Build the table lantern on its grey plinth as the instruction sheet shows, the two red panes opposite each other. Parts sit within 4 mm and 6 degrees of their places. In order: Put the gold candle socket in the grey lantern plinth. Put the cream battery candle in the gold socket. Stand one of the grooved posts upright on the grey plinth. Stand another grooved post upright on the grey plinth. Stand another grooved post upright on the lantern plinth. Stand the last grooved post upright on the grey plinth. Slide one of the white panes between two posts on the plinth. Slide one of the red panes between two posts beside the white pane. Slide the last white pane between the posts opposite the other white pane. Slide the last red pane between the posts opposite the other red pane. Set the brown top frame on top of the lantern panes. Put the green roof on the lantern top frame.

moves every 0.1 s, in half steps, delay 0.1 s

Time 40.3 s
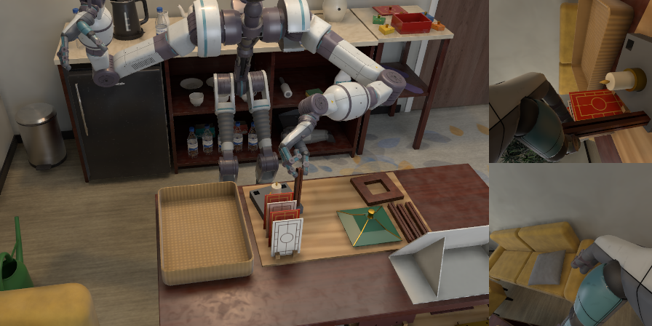C538 R363695651546557432411529465119t521486652i530630654m506630655e348758747 L553766579526556421593506535006t521459653i523422655m509444579e652748698

L500496500t500501500i500499500
L500490500i500499500
L500470500499498503500t500505500i499495500m500500501
L506450501499494506500t500508500i499494500m500499504
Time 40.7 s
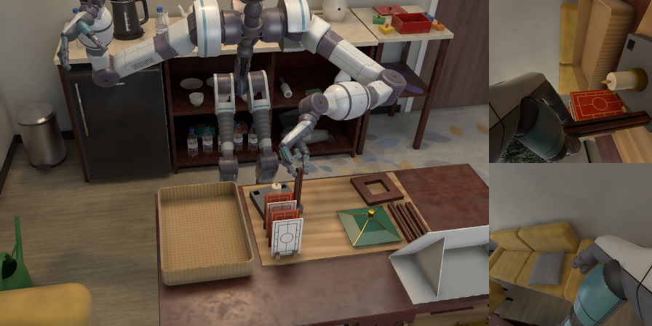C538 R363695651546557432411529465119t521486652i530630654m506630655e348758747 L553765579526556421593506535008t521461654i523420655m509444579e652747698

L527450501497486514500t500506500i499496500m500502509e511492509
L553468502495478521500i500500499m500502509e519510531
L568488504494472526500i500501500m500500505e520532547
L568502504493470529500t501500500i500501500m500500503e512546550
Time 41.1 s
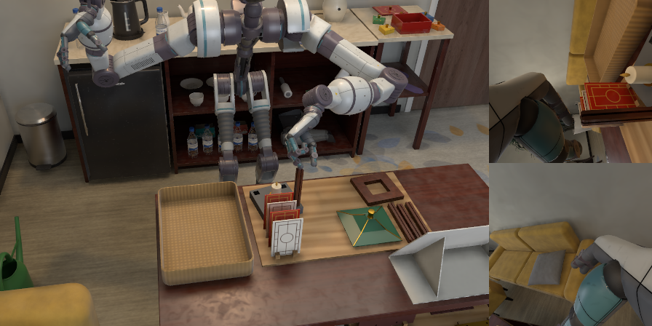C538 R363695651546557432411530465119t521486652i530630654m506630655e348758747 L560756579529557423588516545016t521467653i523416655m509446588e654746700

L566512503493470529500m500500503e511548551
L562516501492470527500m499500503
L560516502492470527500m499500503
L557516502492470527500
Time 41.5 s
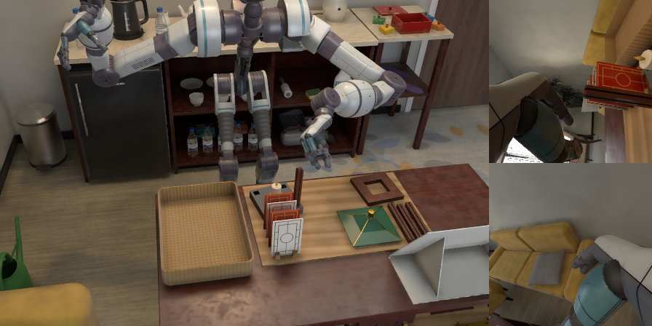C538 R363695651546557432411529465119t521486652i530630654m506630655e348758747 L573758580532560427572535560016t521467653i523416655m508446591e656755709

L556516503490470528500m500500501
L551516504492470527500
L550518502492470527500
L547516501492470527500e483546524
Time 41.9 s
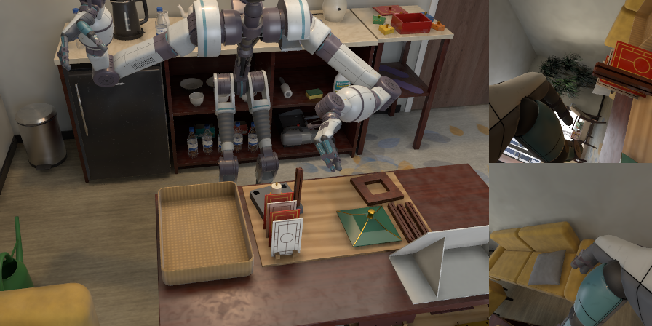C538 R363695651546557432411529465119t521486652i530630654m506630655e348758747 L584761581534564431550550571016t521467653i523416655m508446593e655765717

L547518501492470527500
L547516501492470527500
L547516501492470527500
L547516501494470526500
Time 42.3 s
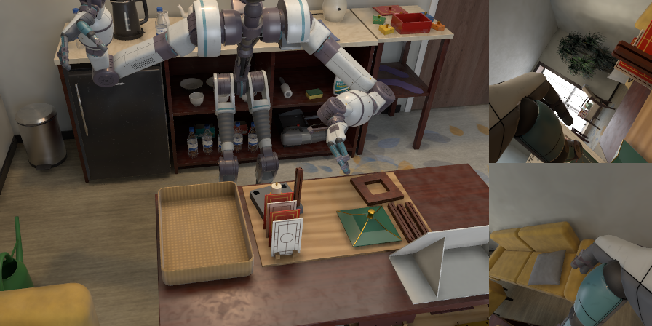C538 R363695651546557432411529465119t521486652i530630654m506630655e348758747 L594765581535567435524561576016t521467653i523416655m508446593e651774722

L547516501494470526500
L547516501492470527500
L544516501492470527500e468538507
L544514501494470526500e470534502
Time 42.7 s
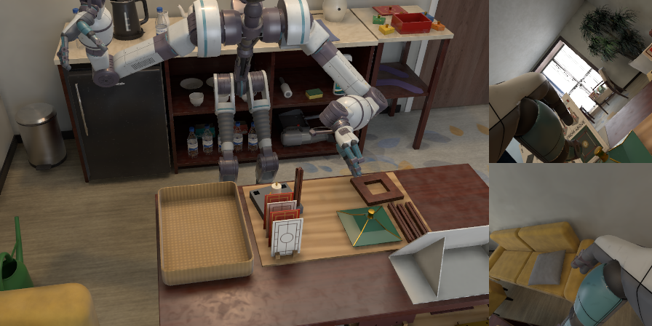C538 R363695651546557432411529465119t521486652i530630654m506630655e348758747 L603768582534571439496566575016t521467653i523416655m508446593e646783725

L544514501494470526500e467532498
L546518503494470526500e466534499
L546516503492470527500e464532498
L546516503493470529500
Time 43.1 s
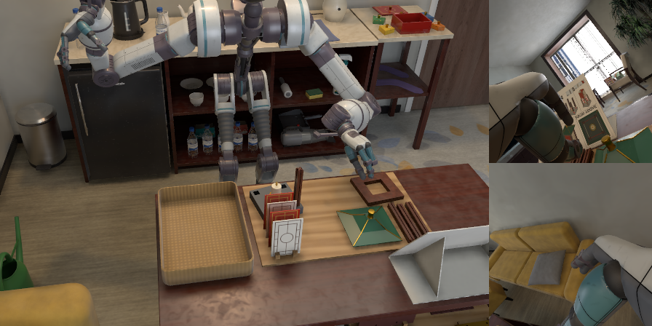C538 R363695651546557432411529465119t521486652i530630654m506630655e348758747 L612771582532575442468566568016t521467653i523416655m508446593e640789726

L544516501495470528500
L546514500494470526500
L547514501494470526500
L547516501495470528500e467520487
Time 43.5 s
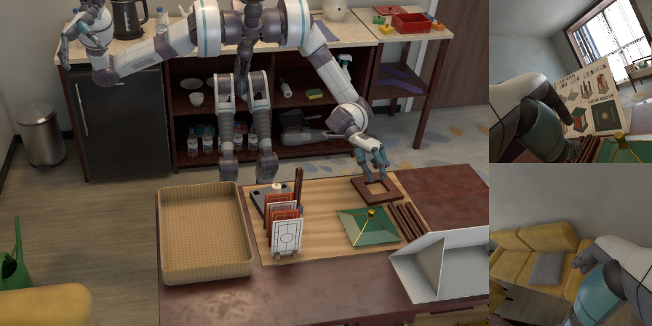C538 R363695651546557432411529465119t521486652i530630654m506630655e348758747 L622774583528578445443560556016t521467653i523416655m508446593e633795725

L547516501495470528500e468516486
L547516501494470526500e467516484
L548518503494470526500e467516484
L550520502495470528500e469514483
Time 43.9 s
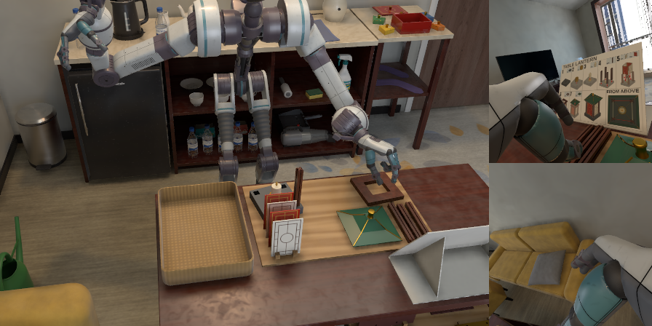C538 R363695651546557432411529465119t521486652i530630654m506630655e348758747 L631777583523581446422549540016t521467653i523416655m508446593e626799722

L553520502493470529500e469510480
L553520502492470527500e472510480
L553522502494470526500
L556524503495472528500
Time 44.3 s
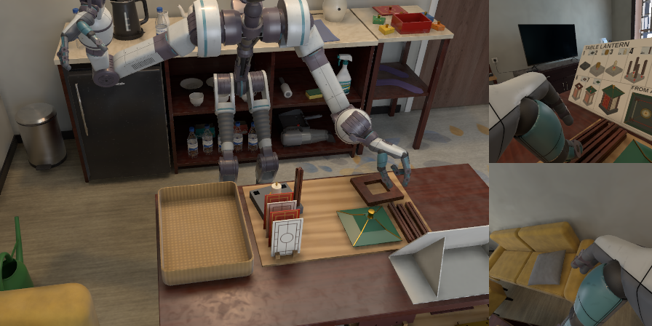C538 R363695651546557432411529465119t521486652i530630654m506630655e348758747 L642781584518583447408533520016t521467653i523416655m508446593e620802719

L558526504495472528500
L559530505494470526500
L558536504494470526500
L553540502494472523500e483498483
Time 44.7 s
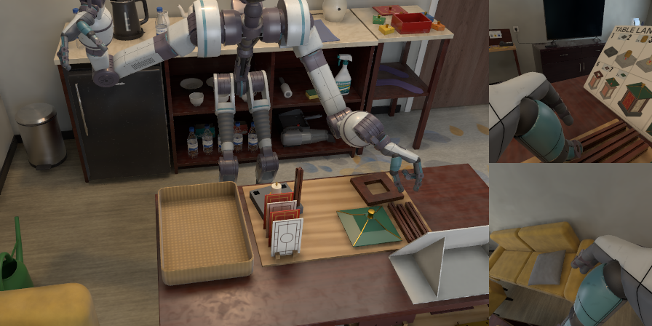C538 R363695651546557432411529465119t521486652i530630654m506630655e348758747 L653787585512583446401514500016t521467653i523416655m508446593e615803715

L540542502495478521500
L526540502496482515500
L511528502498490508500
hold
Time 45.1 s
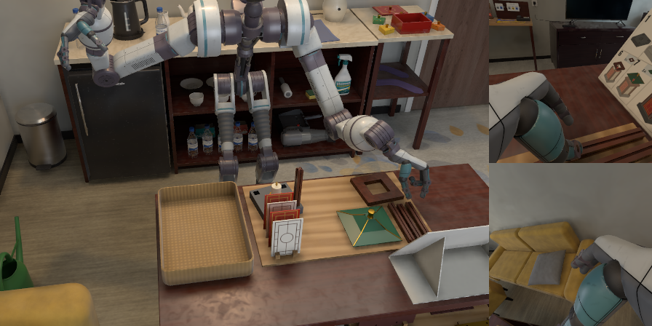C538 R363695651546557432411529465119t521486652i530630654m506630655e348758747 L661795585508583445401500485016t521467653i523416655m508446593e611803712

hold
hold
L500500500
L496510498
L489526498
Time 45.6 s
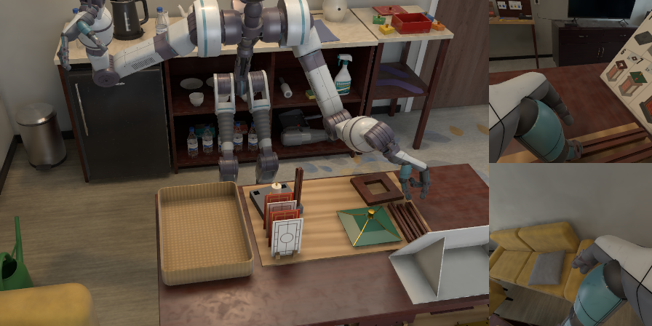C538 R363695651546557432411529465119t521486652i530630654m506630655e348758747 L661796585509583445401500485016t521467653i523416655m508446593e611803712

L486540497
L491542497
L501530497
L511518502
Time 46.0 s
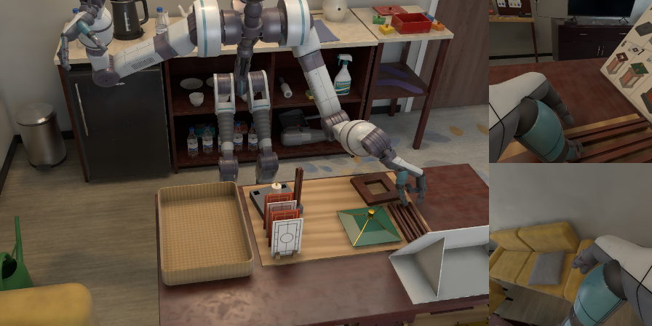C538 R363695651546557432411529465119t521486652i530630654m506630655e348758747 L659803584509583445401500485016t521467653i523416655m508446593e608805714

L512510504t500499500i500501500
L507510503t500495499i501505499m500500499
L500510500t500494499i501505499m500500496
Li500505499
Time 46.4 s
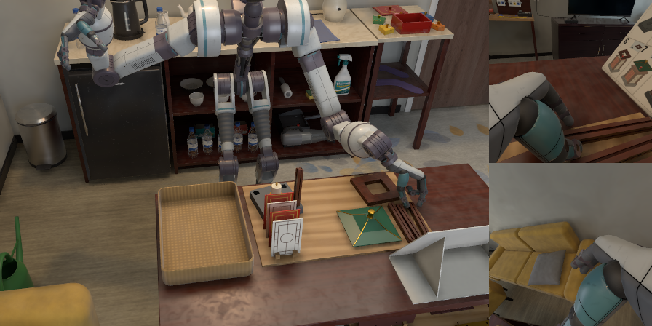C538 R363695651546557432411529465119t521486652i530630654m506630655e348758747 L660805585509583445401500485012t522465653i523419654m508446592e608806715

L500502500m500500496
Li500501500m500500496
Lt500498500i500501500m500500496
L500496500m500500497e507498500
